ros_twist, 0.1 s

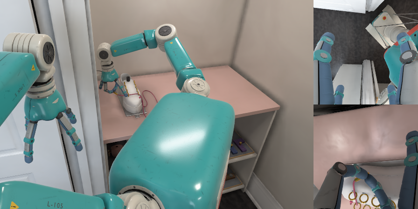R 493 -400 92, -12 -4 -99, -17 -98 6, 0, tips 0 -6 111, 85 0 117, 0 7 111, -85 0 117. L 282 191 353, -1 0 -100, 0 -100 0, 126, tips 0 73 123, 73 0 123, 0 -73 123, -73 0 123. Base. Camera -97 507 761, 30 -77 -57, -92 -39 5

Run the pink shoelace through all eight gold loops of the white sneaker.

right_twist: {linear: {x: 0.161, y: -0.083, z: -0.084}, angular: {x: 0.09, y: -0.22, z: -1.27}}
right_gripper: {position: 0.000}
right_thumb: {thumb_x: 0.000, thumb_y: 0.000, thumb_z: 0.000}
right_index: {index_x: -0.010, index_y: 0.000, index_z: 0.007}
right_middle: {middle_x: 0.000, middle_y: -0.010, middle_z: -0.009}
right_ring: {ring_x: 0.015, ring_y: 0.000, ring_z: 0.007}
left_twist: {linear: {x: 0.000, y: 0.000, z: 0.000}, angular: {x: 0.00, y: 0.00, z: 0.00}}
left_gripper: {position: 0.126}
left_thumb: {thumb_x: 0.000, thumb_y: 0.000, thumb_z: 0.000}
left_index: {index_x: 0.000, index_y: 0.000, index_z: 0.000}
left_middle: {middle_x: 0.000, middle_y: 0.000, middle_z: 0.000}
left_ring: {ring_x: 0.000, ring_y: 0.000, ring_z: 0.000}
cmd_vel: {linear: {x: 0.000, y: 0.000}, angular: {z: 0.00}}
